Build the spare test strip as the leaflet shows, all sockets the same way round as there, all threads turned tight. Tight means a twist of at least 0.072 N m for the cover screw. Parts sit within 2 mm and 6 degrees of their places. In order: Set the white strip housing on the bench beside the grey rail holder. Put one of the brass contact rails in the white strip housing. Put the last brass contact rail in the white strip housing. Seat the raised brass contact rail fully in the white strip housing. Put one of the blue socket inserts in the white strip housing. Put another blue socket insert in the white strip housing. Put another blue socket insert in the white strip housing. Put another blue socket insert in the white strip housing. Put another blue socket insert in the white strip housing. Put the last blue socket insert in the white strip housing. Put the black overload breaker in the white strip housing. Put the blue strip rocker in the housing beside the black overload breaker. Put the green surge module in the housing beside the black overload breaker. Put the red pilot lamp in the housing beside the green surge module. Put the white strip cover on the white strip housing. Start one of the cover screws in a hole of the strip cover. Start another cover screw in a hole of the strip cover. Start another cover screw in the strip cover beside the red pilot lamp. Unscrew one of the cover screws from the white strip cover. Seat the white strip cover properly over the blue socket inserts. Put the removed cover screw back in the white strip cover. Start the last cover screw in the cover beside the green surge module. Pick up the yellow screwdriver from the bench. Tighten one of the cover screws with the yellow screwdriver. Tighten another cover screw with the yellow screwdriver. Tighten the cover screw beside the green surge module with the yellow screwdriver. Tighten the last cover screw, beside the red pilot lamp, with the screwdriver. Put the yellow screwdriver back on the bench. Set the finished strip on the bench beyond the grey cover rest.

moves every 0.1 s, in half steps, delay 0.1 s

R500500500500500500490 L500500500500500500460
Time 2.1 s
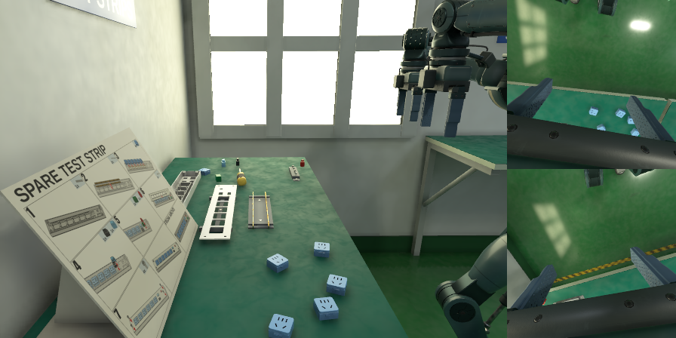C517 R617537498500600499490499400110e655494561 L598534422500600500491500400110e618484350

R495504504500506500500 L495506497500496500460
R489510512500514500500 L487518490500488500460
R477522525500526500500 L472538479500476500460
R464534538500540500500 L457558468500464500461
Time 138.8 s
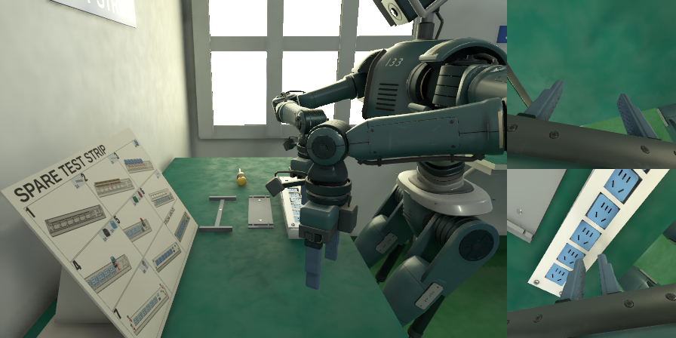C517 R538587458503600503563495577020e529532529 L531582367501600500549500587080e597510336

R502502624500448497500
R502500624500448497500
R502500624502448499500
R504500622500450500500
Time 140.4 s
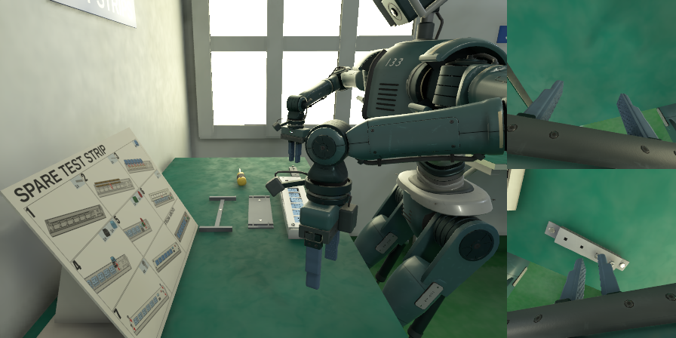C517 R541587557500600500432500573020e595512605 L531582367501600500549500587080e597510336

hold
hold
hold
hold
R500506500
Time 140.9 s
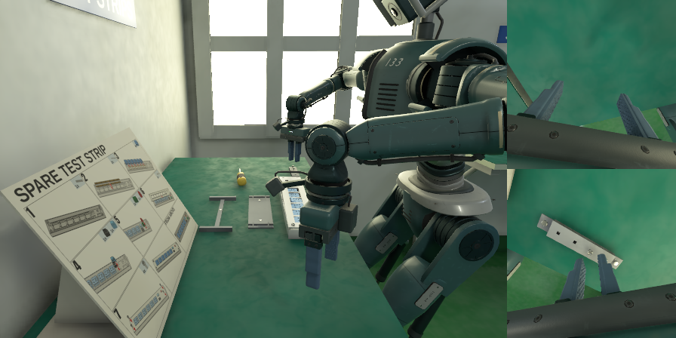C517 R541588559500600500430500571020e596512605 L531582367501600500549500587080e597510336

R500514500
R500526497
R500532497
R500528500
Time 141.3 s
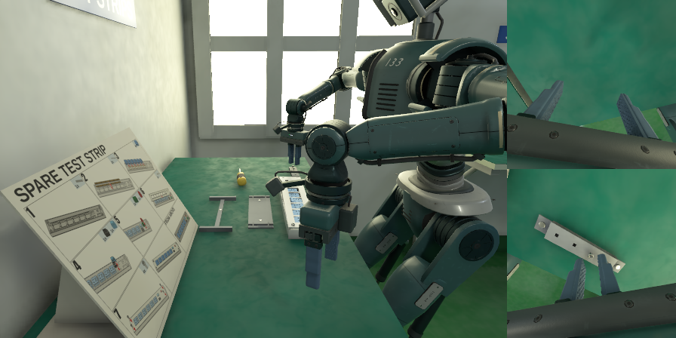C517 R541592559500600500430500571020e595512605 L531582367501600500549500587080e597510336

R500518500
R500510500
hold
hold
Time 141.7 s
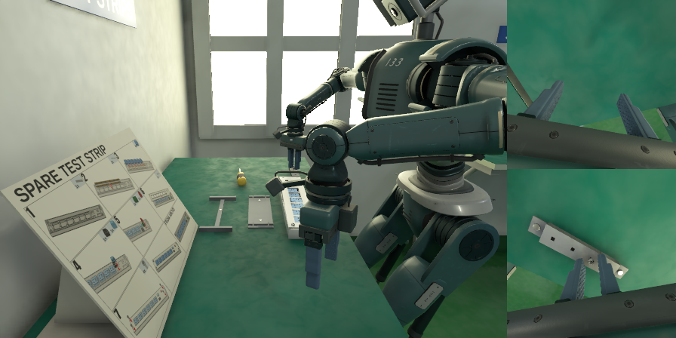C517 R541595559500600500430500571020e593513604 L531582367501600500549500587080e597510336

R500498500500500500480
hold
hold
hold
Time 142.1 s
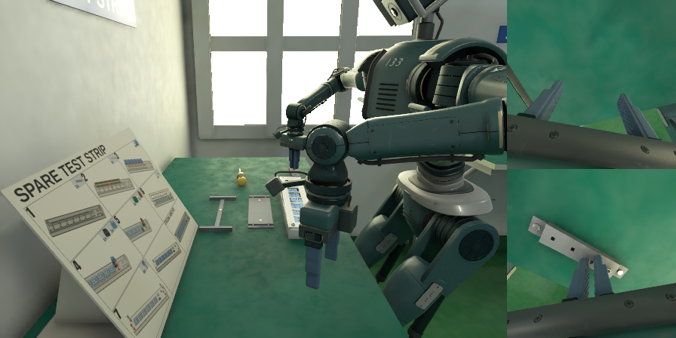C517 R541595559500600500430500571008e593513604 L531582367501600500549500587080e597510336

hold
hold
R500486500
R499472498500498500500
R498456491500484500500
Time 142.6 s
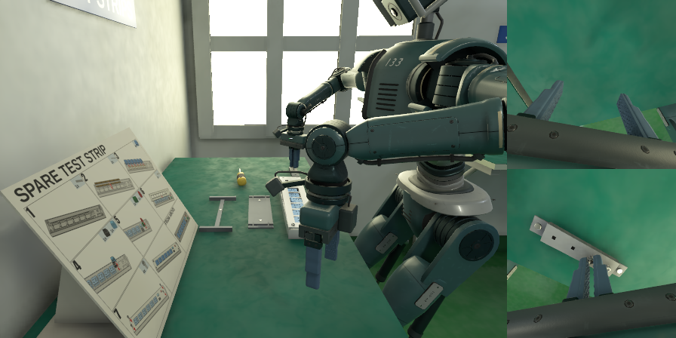C517 R541593559500600500430500571008e594513604 L531582367501600500549500587080e597510336

R496448485500468500500
R491460477500448500500
R487478466502430499500
R485490460502418499500e452502493
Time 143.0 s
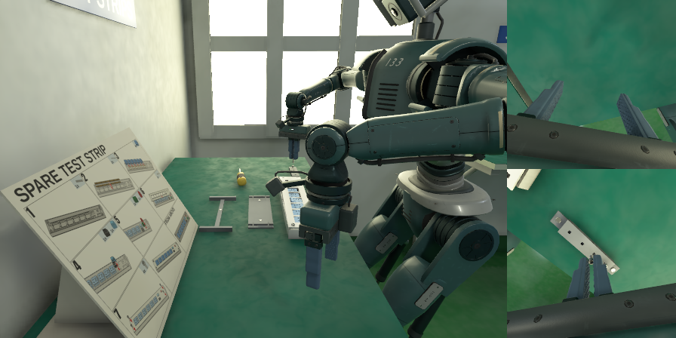C517 R540584555500600500412500547008e594512604 L531582367501600500549500587080e597510336

R485496458500410500500e451498492
R485500458500408500500
R484500456499408498500
R484500456499408498500
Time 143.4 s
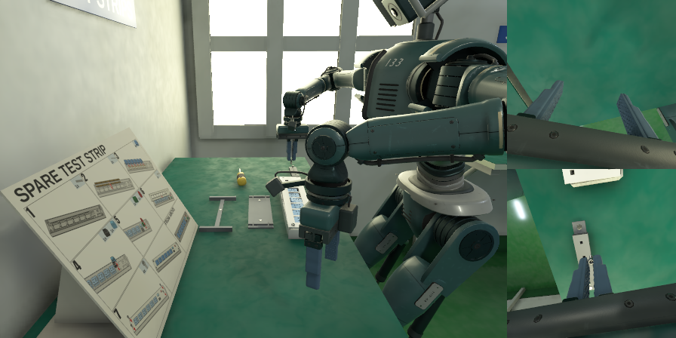C517 R537583546500600501402500482008e583512602 L531582367501600500549500587080e597511336

R484500456500406500500
R482500457500406500500
R482500457500406500500
R484500456500406500500e451500476
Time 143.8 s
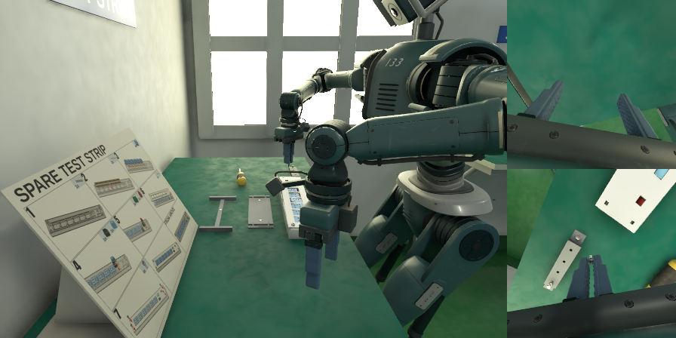C517 R533583536500600500437500422008e572514599 L531582367501600500549500587080e597511336

R485500458500406500500e452496475
R485500458500406500500e455496475
R485500458499408498500e457496474
R486500459499414498500
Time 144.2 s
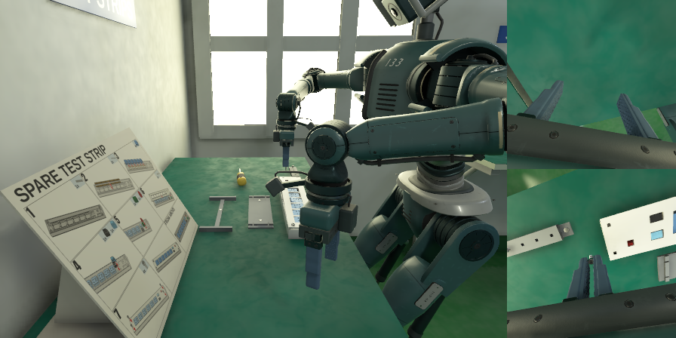C517 R530583527500600500502500400008e562514593 L531582367501600500549500587080e597511336

R487500463500422500500
R488502471500436500500
R489508478500452500500
R494516487500470500500
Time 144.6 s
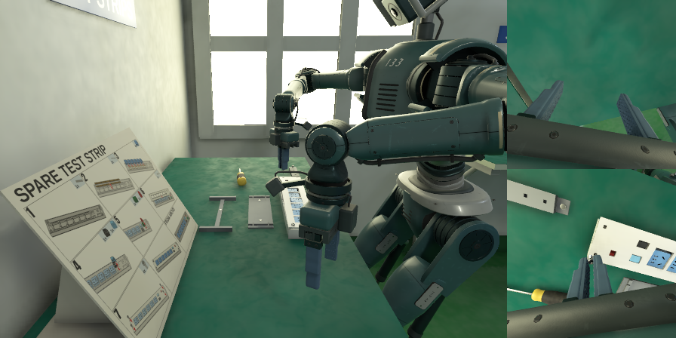C517 R527584519501600500553499415008e554513587 L531582367501600500549500587080e597511336

R500522494500486500500
R502514499
hold
hold
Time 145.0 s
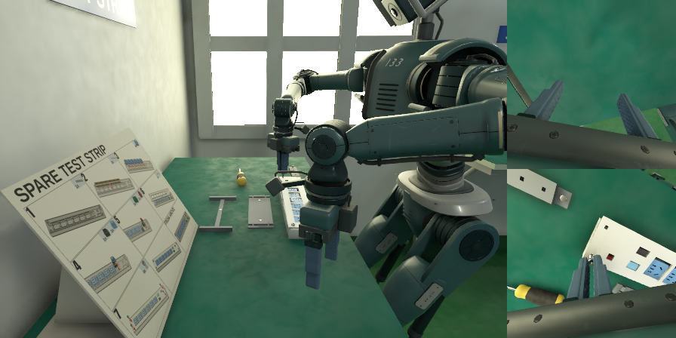C517 R526587518501600500561499421008e552515586 L531582367501600500549500587080e597511336

R498490501500504500500
R500480503500512500500
R501480507500532500500
R500488513500550500500
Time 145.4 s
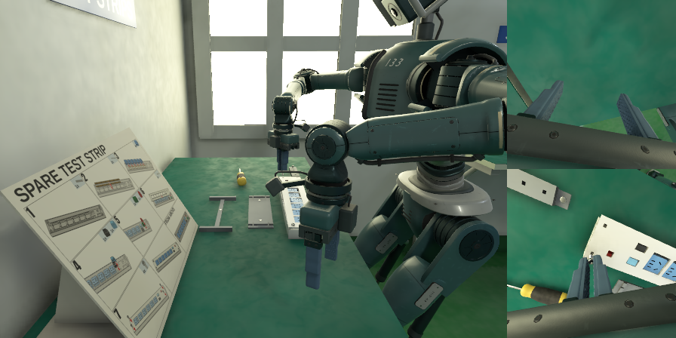C517 R526584518501600500556499417008e552514586 L531582367501600500549500587080e597511336

R499496517498568501500
R500500518498578501500
R500500518500582500500e515500511
R500500518500584500500e513496510
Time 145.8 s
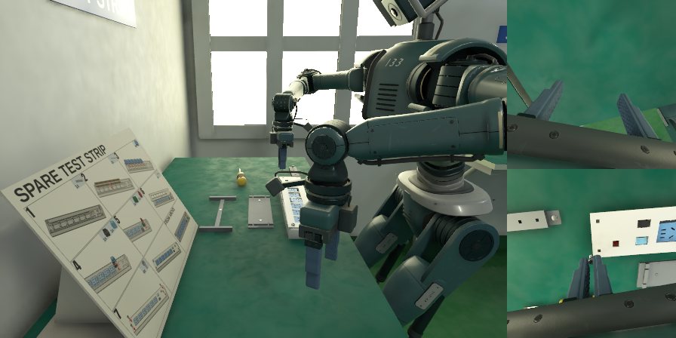C517 R526583522500600499507499400008e556515589 L531582367501600500549500587080e597511336

R498500520500586500500
R501500520498584501500
R501500520500584500500
R500500518500580500500
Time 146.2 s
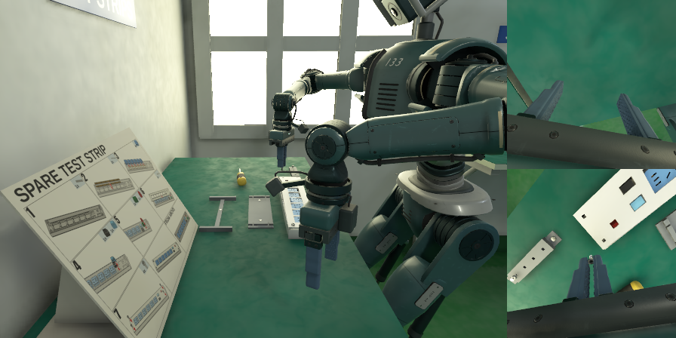C517 R526583526500600499446499416008e559515591 L531582367501600500549500587080e597510336

R498500510500550500500e512512508
R500500503500518500500e510530502
Re508538501
Re509540498
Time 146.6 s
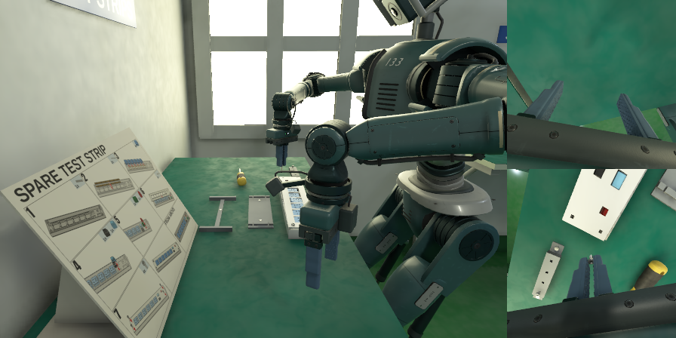C517 R526583528500600500423500436008e562518593 L531582367501600500549500587080e597510336

R500500497e507540496
Re509538498
Re510540497
R500500500498500501500e512538495
